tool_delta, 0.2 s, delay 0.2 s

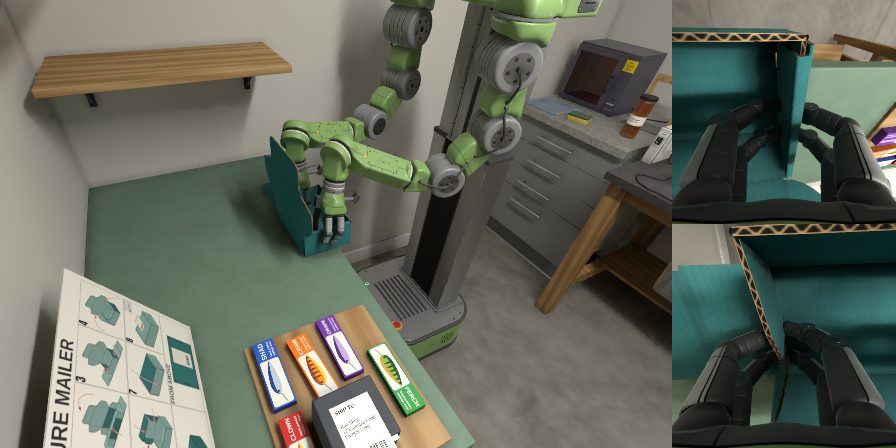R -96 711 945, -1 100 1, 47 2 -88, 0, tips 18 -7 146, 18 5 144, -18 5 145, -18 -7 145. L -2 687 764, -11 96 -25, 46 -18 -87, 3, tips 18 10 143, 18 -9 141, -18 -7 142, -18 12 143. Base. Camera 1550, 3 64 77, 100 -4 0

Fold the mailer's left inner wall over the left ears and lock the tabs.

R501501503500502500501t500527484i500468478m500466477r500535477 L498503494518499496497t500480490i500520491m500527485r500468482 B500500500
